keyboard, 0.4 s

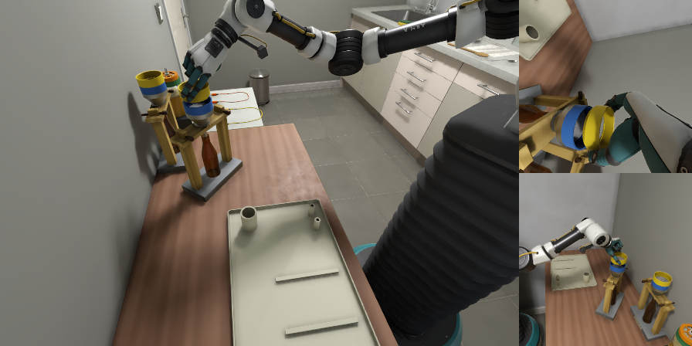R -188 270 632, -64 75 13, -20 0 -98, 77, tips 15 3 124, 24 95 126, 6 95 125, -10 42 56, -22 42 51. Base. Camera 619, -2 69 72, 100 3 0

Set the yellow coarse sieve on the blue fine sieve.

> f6 w1 x15
